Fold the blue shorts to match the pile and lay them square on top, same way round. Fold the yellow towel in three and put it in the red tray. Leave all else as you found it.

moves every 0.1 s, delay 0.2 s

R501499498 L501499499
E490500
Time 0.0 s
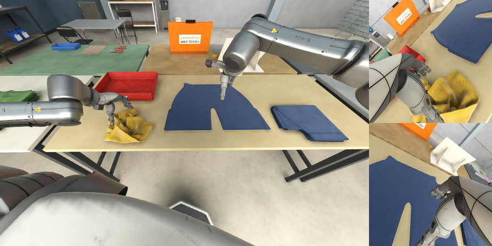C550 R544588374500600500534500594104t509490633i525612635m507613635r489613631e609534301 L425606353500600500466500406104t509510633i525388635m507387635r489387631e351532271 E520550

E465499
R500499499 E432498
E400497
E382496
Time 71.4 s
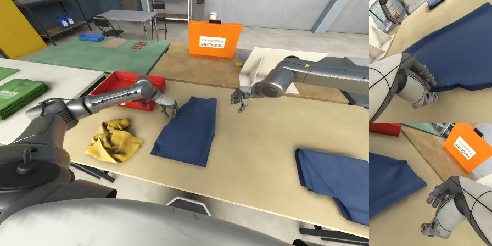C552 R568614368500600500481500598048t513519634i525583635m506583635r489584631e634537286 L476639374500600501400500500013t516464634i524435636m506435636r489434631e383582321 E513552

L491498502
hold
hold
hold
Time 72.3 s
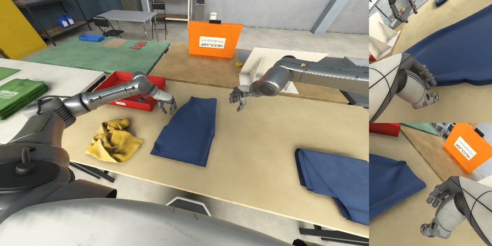C552 R566615373500600500481500598050t513518634i525584635m506583635r489584631e631539290 L475634380500600500400500490018t516466634i524432636m506432635r489432631e384580323 E513552

R489506525 L527489525500483500500t498510500i500491500m500491500r500491500
R489506526 L530493524501484500500
R488506527 L532495524501484500500
R487506526 L534495524501484500500
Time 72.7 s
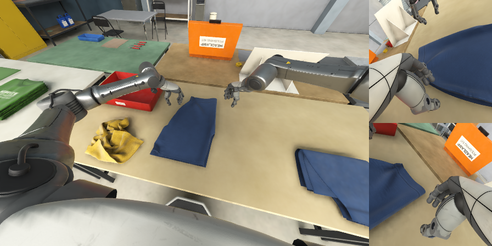C552 R562618384500600499481501598050t513517634i525584635m506584635r489585631e624543297 L485627391500600499406499466044t514479634i524419636m506419636r489418631e393579329 E513552

R487506526 L535496524501484500500
R487506525 L536497524501484500500
R487507524 L535497524501484500500
R487510524 L532499523501484500500
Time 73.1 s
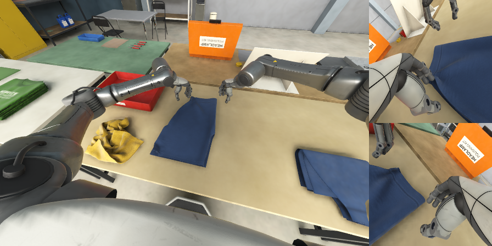C552 R556621397500600499481501598050t513517634i525584635m506584635r489585631e612548307 L500625403500600499418499443050t513483634i524417636m506416636r489416631e411582337 E513552

R487512523500500500500 L529502523500484501500
R488516522498500500500 L526511524499484502500
R489519520496500499500 L522518522498484503500
R493514512 L514514513499490503500
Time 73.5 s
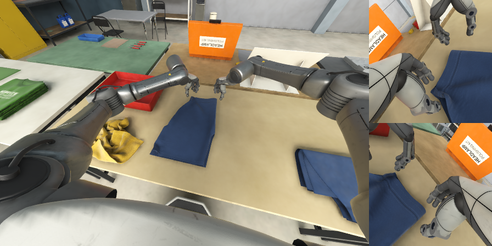C552 R552625406500600499481501598050t513517634i525584635m506584635r489585631e604553312 L512625412500600498431498428050t513483634i524416636m506416636r489416631e424583341 E513552

L505505504
R500498498501501500500 L500500499501499500500
hold
hold
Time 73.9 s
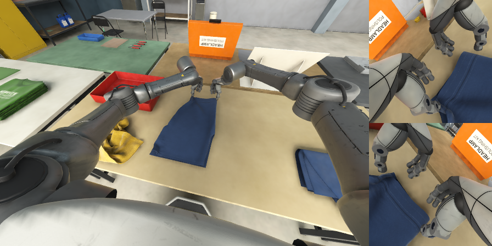C552 R549631411501600495481505598050t513517634i525584635m506584635r489585631e595558315 L518631418497600495442494419050t513483634i524416636m506416636r489416631e437584342 E513552

hold
hold
R501499499
L499499499
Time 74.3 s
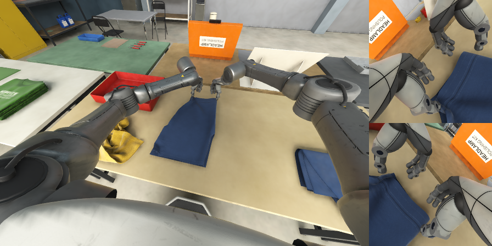C552 R549631411501600495482505598050t513517634i525584635m506584635r489585631e595558315 L518631418497600495443495418050t513483634i524416636m506416636r489416631e437584342 E513552

hold
R500499498
L500499499
hold
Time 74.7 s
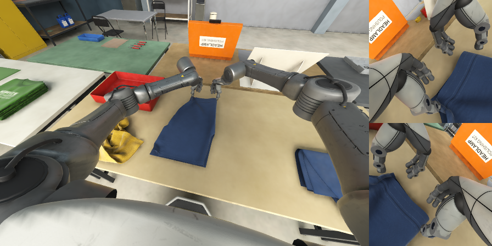C552 R549631412501600495482505598050t513517634i525584635m506584635r489585631e595558315 L518631418497600496443495418050t513483634i524416636m506416636r489416631e437584342 E513552

R499501498500501500500 L500501498
R499506498500504500500 L500506498500501500500
R499510498500506500500 L501510497500502500500
R498511499500507500500 L501511497500502500500
R498511499500507500500 L501511496501502500500
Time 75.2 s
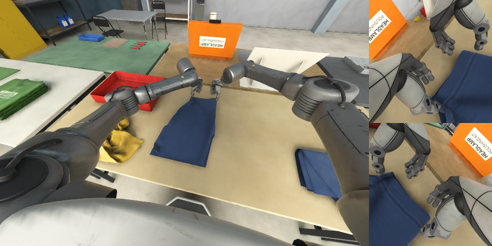C552 R549633411500600495485505599050t513517634i525584635m506584635r489585631e594559316 L518633418497600495442495419050t513483634i524416636m506416636r489416631e437585342 E513552

R498511498500507499500 L500511496501502500500
R499510498501507499500 L500511496500502500500
R498510498501506500500 L500511497500502500500
R498508498500505500500 L500509497
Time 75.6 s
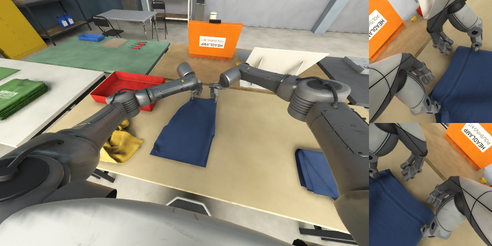C552 R548638411500600495495505600050t513517634i525584635m506584635r489585631e592560316 L518638417497600496440495420050t513483634i524416636m506416636r489416631e437587341 E513552

L500504498
hold
hold
hold
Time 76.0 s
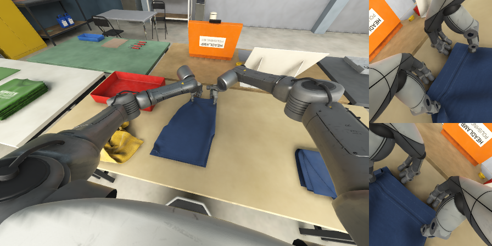C552 R548641411500600495501505600050t513517634i525584635m506584635r489585631e590560317 L518641417497600496439495421050t513483634i524416636m506416636r489416631e437589340 E513552

Lt500500499
hold
L500498498
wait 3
R500500498 L499500499
R500501498 L499502499
R500501498 L500503499t500500501
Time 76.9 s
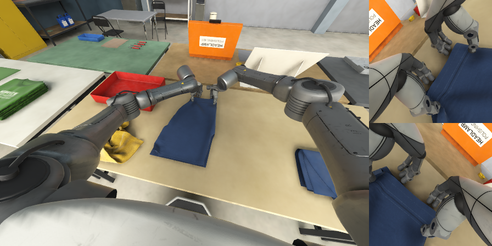C552 R548641411500600495501505600050t513517634i525584635m506584635r489585631e590560317 L518641417497600496439495421050t513483634i524416636m506416636r489416631e437589340 E513552

R500501498 L500503498
R500501498 L500503498
R500501498 L499503498
R500501498 L499504499
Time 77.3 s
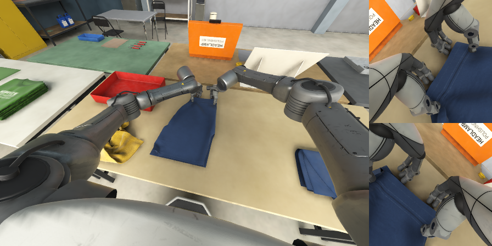C552 R548642411500600495501505600050t513517634i525584635m506584635r489585631e590561317 L518642417497600496439495421050t513482634i524416636m506416636r489416631e437589340 E513552

R500501499
R500502499 Lt500501500
hold
hold
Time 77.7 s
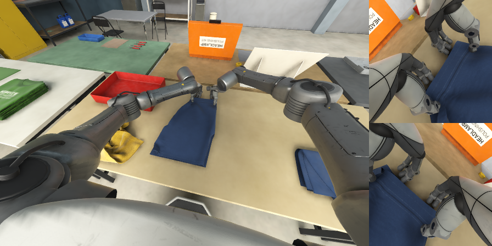C552 R548642412500600495501505600050t513517634i525584635m506584635r489585631e589562318 L518643417497600496439495421049t513482634i524417636m506416636r489416631e438590340 E513552

L500503498
Lt500501500i501499500
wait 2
R499501498t500501500
R499502498 Lt500501500
hold
R500503499
hold
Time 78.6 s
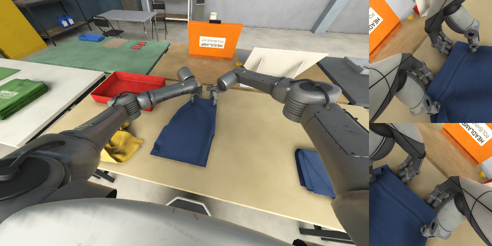C552 R548643412500600495501505600050t513518634i525584635m506584635r489585631e589562318 L518643417497600496439495421050t513482634i525416636m506416636r489416631e438590340 E513552

hold
Lt500502501
Rt500501501 Li499499500
hold
Ri499501501 Li499499499
Li500500499
R500503497t501504499i500497500m500497500r500497500 L499503498t500497500i500504500m500504500r500503500
R500503496t501506499i500494499m500495500r500495500 L498503497t501495500m500505500r500505500
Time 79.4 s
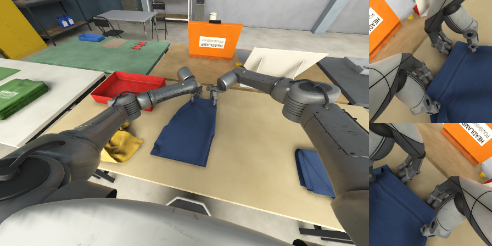C552 R548643412500600495501505600050t513518635i525584636m506584635r489585631e589562318 L518643417497600496439495421050t513482634i524415635m506416636r489416631e438590340 E513552

R500502496 L498503497i500504501m500505500
R499502496i500495500m500495500r500495500 L498503497t501496500i500504500m500505500r500505500
R499501496t501504500i500497500m500496500r500495500 L498503497t501496500i500505500m500505500r500505500
R500501495i500497500m500496500 L498503496i500506500m500505500
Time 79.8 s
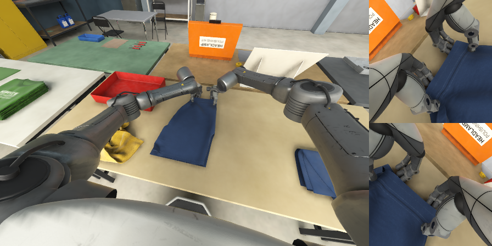C552 R548643411500600495501505600042t514521634i525578635m506579635r489580631e590562318 L518643417496600496439495421043t514479634i524419636m506421636r489420631e437590340 E513552

R500502495t500503500i500496500m500496500r500496500 L498503496t501496500m500506500r500504500
R500502496t500503500i500496500m500496500r500496500 L498503496t501496500i500505500m500506500r500504500
R500502496t500503500i500496500m500496500r500496500 L498503496i500506500m500506500r500504500
R500502495i500496500m500495500r500496500 L498503496t501497500i500506499m500506499r500504500
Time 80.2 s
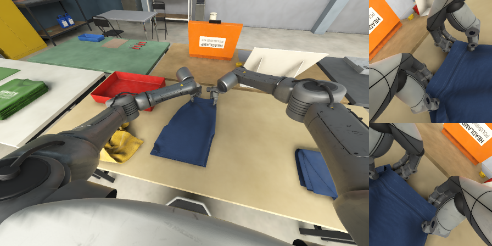C552 R548643410500600495501505600033t514525634i525575635m506574635r489575631e591561317 L517643416497600496439495421033t514475634i524424636m506427636r489426631e436590340 E513552

R499502495t500503501i500496500m500495500r500496500 L498503496t501497500i500507499m500507499r500504500
R499502495i500496500m500495500r500496500 L498503496t500497500i500507499m500507499r500504500
R500502496t500502501i500495500m500495500r500495500 L498504496t500497500i500505500r500504500
R500502496t501504500i500495500m500495500r500495500 L498504496t500497500i500504500m500507499r500504500
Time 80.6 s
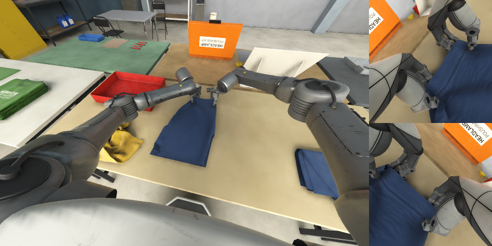C552 R548642408500600495501505600024t515529634i525570635m506568635r489569631e592560317 L516642415497600496439495421023t515472634i525432635m507432636r489431631e434591339 E513552

R500502495t501504500i500495500m500495500r500495500 L498503496t500497500i500504500m500502499r500504500
R500502495t501504500i500494500m500495500r500495500 L497503496t500497501i500505500r500504500
R501502495t501504500i500494500m500495500r500495500 L497504496t500497501i500505500r500505500
R500502495t501504500i500493499m500494499r500495500 L497504496t501496501i500506500r500505500
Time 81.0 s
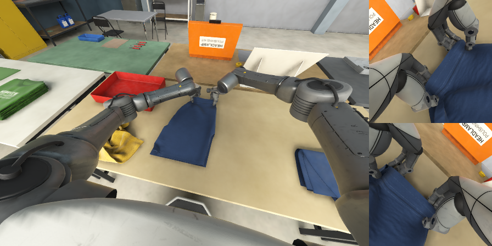C552 R548642407500600495501505600016t516533634i525566636m506563636r489564631e593560317 L516642414497600496438495421019t515469634i525435635m507434636r489435631e434591339 E513552

R500503496t501504500i499493499m500494499r500495500 L497504496t501495500i500507499r500505500
Rt501504500i499493499m500494499r500495500 Lt501495500i500508499r500505500
R501502498t501505500i499493499m500494499r500495500 Lt501494500i499508499r500505500
Rt500501500i500494499m500493499r500495500 Lt501494498i498506498m500504498r500503500
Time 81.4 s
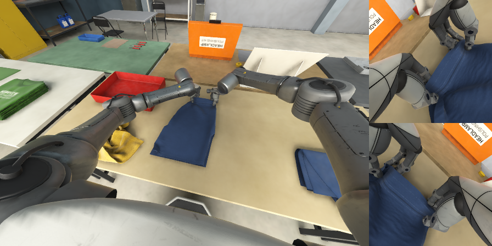C552 R548642406500600495501505600009t516535634i525561636m506559636r489558631e594559316 L515642413497600496438495421014t516465635i526439636m507433636r489441631e432591339 E513552

R501503498i499498499m500493499r500495500 L499504499t502480494i497513495m499509497r500503500
Rt501511498i498493498m500496498 Lt504469487i496520491m499513495
Rt503524492i497487495m499493495 Lt504466485i496521490m499512495
Rt504535486i496480492m499490494 Lt504469486i494519491
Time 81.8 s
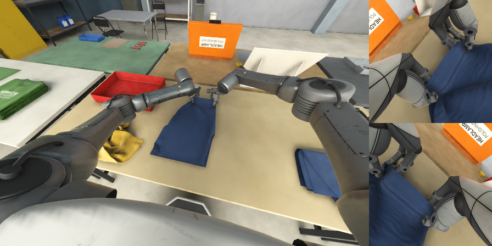C552 R548642406500600495501505600008t516533635i525560636m507556637r489552632e594559316 L515642413497600496438495421007t516462634i525442636m506436635r489444632e432591339 E513552

Rt505536484i496479491m499488494 Lt503470486i493518492m500508497
Rt504533485 Lt503470486
Rt504532485i498479490m499487493 Lt503470486r500502499
Rt504532485 Lt503471487i497522490
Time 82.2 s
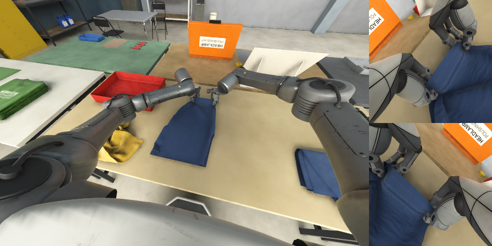C552 R548642406500600495501505600002t517540634i523558636m507558637r489551632e594559316 L515642413497600496439495421002t517459633i524441636m506439634r489445632e433591339 E513552

Rt504532485 L498504499t503471487m500508497r500501500
Rt504532486i495480491 Lt503470487
Rt504532486 Lt503471487
Rt504532486 Lt503470486i497523490r500501500
R501499496501500500500t504532486i495479491m499485493 L498500497501500500500t503470486i497524490m499509496
R501493493504500500500t504532485 L497494494502500499500t503470486
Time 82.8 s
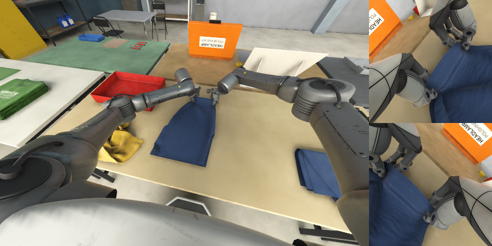C552 R548642406500600495501505600001t517541634i526558636m507558637r489551632e594559316 L515642413497600497438496421002t517458633i523441637m507439635r489447631e432591339 E513552

R500487491505500499500t504532485i495478490m498485493 L497490491504500498500t503470486
R500484490505501499500t504533485i497477490m496485493 L496486490504500498500t503470486r500501500
R499484489505501499500t504533485 L496485489504500498500t503471486
R499485488504500499500t504533485 L497486489504500499500t503471486m500509496
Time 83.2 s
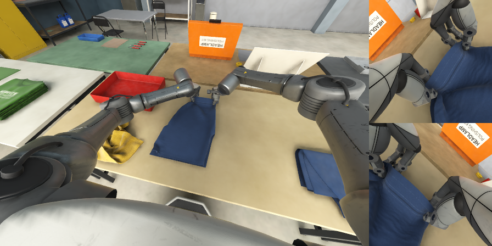C552 R547639404500600500501500600001t517541634i525558637m509558637r489551632e598554314 L515639410499600500439500421000t517457633i526441637m506440635r489447631e427593337 E513552

R499487488503500499500t504533484i495478490 L497487489504501500500t503471486
R499488488503500499500t504534484 L497488489503501500500t503471486
R498488487503500499500t504534484 L496488488503500499500t503471486
R498487486503500499500t504534484 L496488486503500499500t503471486
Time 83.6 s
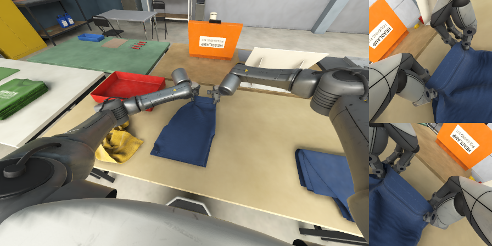C552 R547634400501600506502494600001t517541634i525557636m509558638r489551632e602549313 L514634407501600506438505422000t517457633i526441637m507441635r489448632e423593336 E513552

R498488485503500499500t504534484 L496488485503500499500t503471486
R498489485503500499500t504534484 L496490485503500500500t503471486
R499492489t504534484 L497493489t503471486
R500496494t504534484 Lt503471486
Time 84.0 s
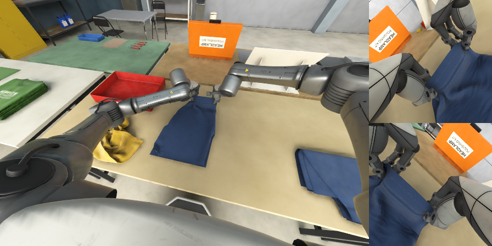C552 R546629395502599511502489599001t517541634i525557636m509558638r489551632e605545311 L513629402503599510438510422000t517457633i526441637m507441635r489448632e418595334 E513552

R501499498500500500500t504534484 L499498499500500500500t503471486
Rt504534484 Lt503471486
Rt504534484 Lt503471486
R501498498t504534484 Lt503471486
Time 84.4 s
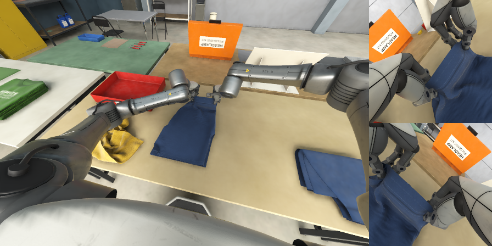C552 R545628393503599512502488599001t517541634i525557636m509558638r489551632e606544311 L512628400502599511438510422000t517457633i526441637m507441635r489448632e418595333 E513552

R500493493503500499500t504534484 L498493493503500500500t503471486
R498487487506500499500t504534484 L497487488506499499500t503471486
R497484484508501499500t504534484 L496484484508499498500t503471486
R496484483508501498500t504533484 L496484483508499498500t503471486
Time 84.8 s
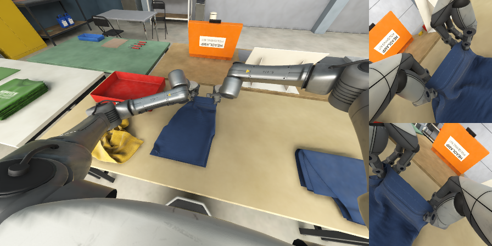C552 R545627392503599514502486599001t517541634i525557636m509558638r489551632e606544310 L512627398503599514438513422000t517457633i526441637m507441635r489448632e417595333 E513552

R497484484507501498500t504533485 L496484483508499498500t503471486
R496484484507501498500t504533485 L496484484507499498500t503471486
R496484484508500498500t504533485 L497484484507499499500t503471486
R497485484508500498500t504533485 L497484484507499499500t503471486e493502496
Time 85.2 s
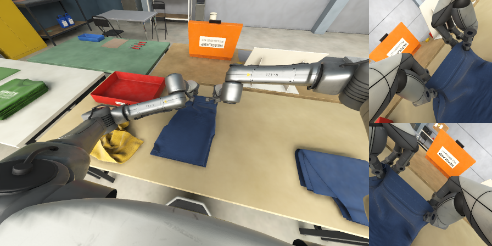C552 R543619385506596526503474596001t517541634i525557636m509558638r489551632e610540308 L511619392506596526441525423000t517457633i526441637m507440635r489448632e412599329 E513552

R497485484507501499500t504533485 L497484484508499498500t503471486e493503496
R496485484507501499500t504533485 L497485484508500498500t503471486
R497490489t504533484 L498490489505500499500t503471486
R499495495502500499500t504533484 Lt503471487i494524490
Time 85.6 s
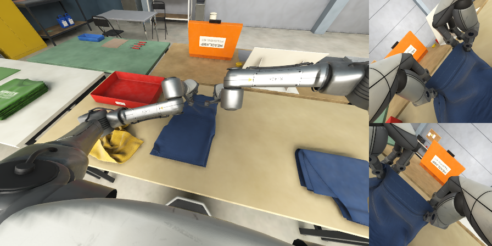C552 R542613380507593535503464593001t517541634i525557636m509559638r489551632e611539307 L510613387508593536442533426000t517457633i526441637m507440635r489448632e409600328 E513552

Rt504533484 Lt503471487
Rt504533484 Lt503471486
Rt504533485 Lt504470486m499510496
Rt504533485 Lt504470486i493523490
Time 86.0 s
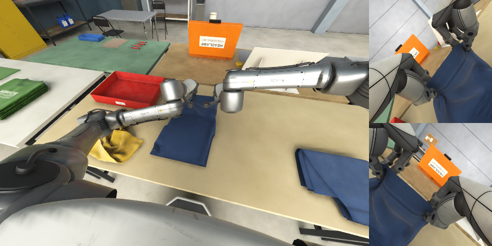C552 R542612379508592538502461592001t517541634i525557636m509559638r489551632e612538307 L509612386508592538442536426000t517457634i527442637m507440635r489448632e408601327 E513552

Rt504533484 Lt504469486 B497500500
Rt504533484 Lt504469485 B489500500
Rt504533484 Lt504469485i492523489m499511495 B476500500
Rt504533484 Lt504469485 B462499500
Rt504533484 Lt504469485 B450499500
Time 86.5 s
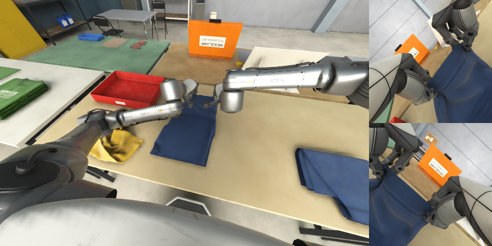C552 R542612378508592538502462592001t517541634i525557636m509559638r489551632e611538304 L509612385508592538442535426000t517457634i528443637m507440636r489448632e408600324 E513552

Rt504533484 Lt504469485 B441499501
Rt504533484 Lt504469485 B436500501
Rt504533485 Lt504469485 B434499500
Rt504533485 Lt504469485 B436499500
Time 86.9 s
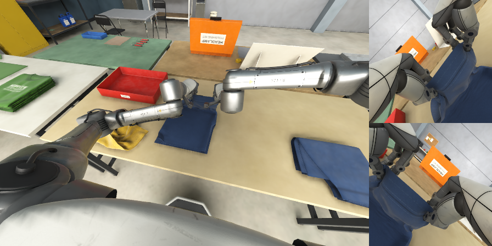C552 R542611378508592538502461592001t517541634i525557636m509559638r489551632e611538303 L509611385508592538442536426000t517457634i528442637m508440636r489448632e407600323 E513552

Rt504533484 Lt504469485 B440499500
Rt504533484 Lt504469485 B448500500
Rt504533484 Lt504469485 B458500500
Rt504533484 Lt504469485 B470499501
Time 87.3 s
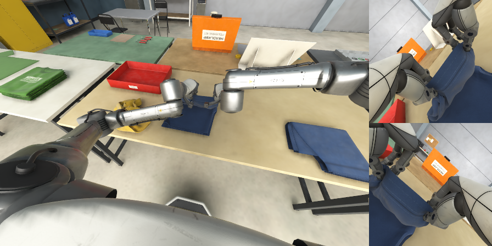C552 R542611379508592538502461592001t517541634i525557636m509559638r489551632e612538308 L509612386508592538442536427000t517457634i528442637m508440636r489448632e409600327 E513552

Rt504533484 Lt504469485 B484499501
Rt504533485m496483492 Lt504469485
Rt504533485 Lt504469485
Rt504533484 Lt504469485
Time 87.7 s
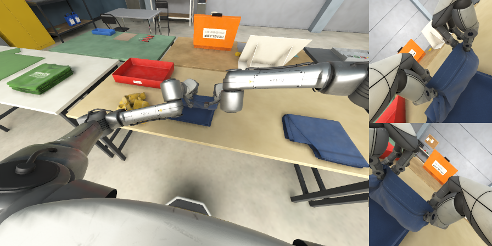C551 R542611380508592539502461592001t517541634i525557636m509559638r489551632e612538309 L510612387508592538442536427000t517457634i528442637m508440636r489448632e409601328 E513552

Rt504532485m504487493 Lt504469485
Rt504532485 Lt504469485
Rt504532485 Lt504469485
Rt504533485 Lt504469485
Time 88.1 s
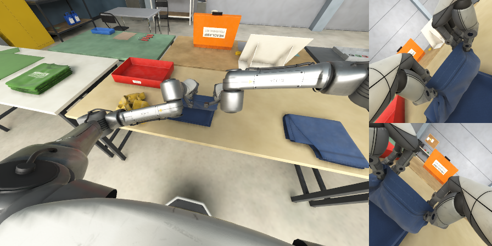C552 R542612379508592538502461592000t517542634i525557637m506556638r489550631e612538307 L509612385508592538442536426000t517457634i528442637m508440636r489448632e408600326 E513552

Rt504533485 Lt504469485
Rt504533485 Lt504469485
Rt504533484 Lt504469485
R500500497501500500500t504533484i495478490 L500500497501500500500t504469485
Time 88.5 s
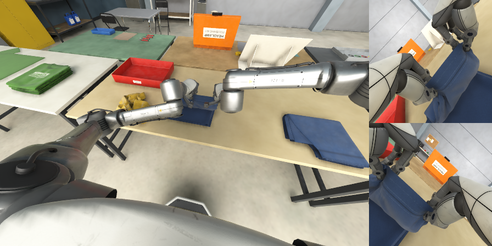C552 R542612379508592538502461592000t517542634i525556636m510558638r489551631e612538307 L509612386508592538442536426000t517457634i528442637m508440636r489448632e408600327 E513552

R499505491504500499500t504533484 L498505491504500499500t504469485
R497510484507501499500t504533484 L497510484507500498500t504469485
R494512480509501499500t504533485e492509506 L496512481509500498500t504469485m498511495
R492514479509500499500t504533485e464473519 L496512481509499498500t504469485
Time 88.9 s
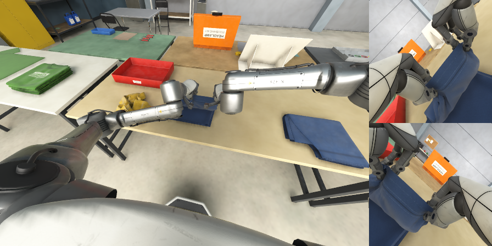C552 R542613378509591540502460591000t517542634i525557636m510558638r489551631e612539307 L509613385509591540443537427000t517457634i528442637m508440636r489448632e408602325 E513552

R493514480509500498500t504533484e425437530 L496513481509499498500t504469485
R497511482509501497500t504533484e406437529 L495513481509500497500t504469485i492524489
R499509483509502497500t504533484e410464521 L495513481508500497500t504469485
R499510482508502498500t504533484e427490514 L497512481508500498500t504470485
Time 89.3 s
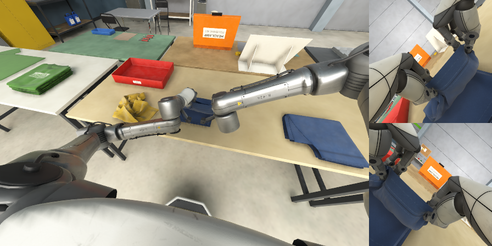C552 R539619369510584553502447585000t517542634i525557636m510558638r489551631e587524317 L507618377511584553445549433000t518456634i528442637m506441636r489448632e404613314 E513552

R499512481508502498500t504533484e441507511 L498513481509500498500t504470485
R498513482508502498500t504533484e452518508 L498513481509500498500t504470485
R496513482509502498500t504533484e460524507 L497513481508499498500t504470486
R496514481508501498500t504533484e469528506 L497513482507499497500t504470486
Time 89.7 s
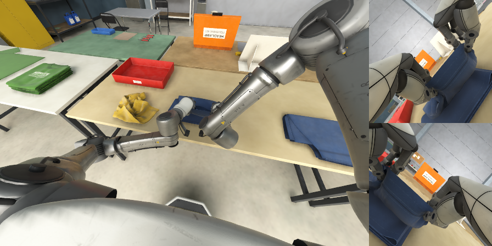C552 R539624363513577562502437577000t517542634i525557636m510558638r489551631e563524322 L506624370514577563447559440000t518456634i527442637m506441636r489448632e402621303 E513552

R497513481508501498500t504533484e472531504 L497513482508500497500t504470485
R497514481508501498500t504533484e477532503 L497514481508500498500t503470485
R497514481508501498500t504533484e477533501 L497514481508499498500t503470485
R497511483508501499500t504533484e474529499 L497511484507499498500t503470485
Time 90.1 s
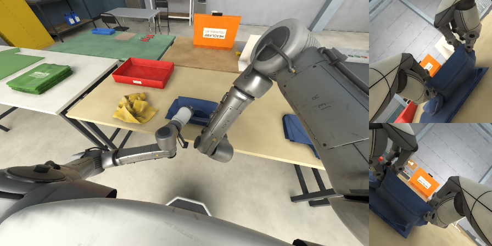C552 R537628357515570570501429571000t517542634i525557636m510558638r489551631e553533323 L505628364516570570449567445000t518455634i527441637m506440636r489448632e401626294 E513552

R498507489t504533484e480519498 L499507490505500499500t503470485
R499502496502500500500t504533484 L500502496t503470485
Rt504533484 Lt503470485
Rt504533484 Lt503470485
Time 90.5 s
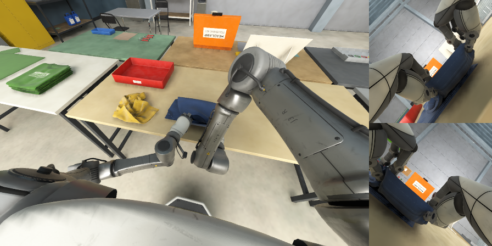C552 R536632351517562576501422563000t517542634i525557636m510558638r489551631e544543323 L504632358517562577451573451000t518455634i527441637m506440636r489448632e399630286 E513552

Rt504533484 Lt503470485
Rt504533484 L500499498t503470485
Rt504533484 Lt503470485
Rt504533484 Lt503470485
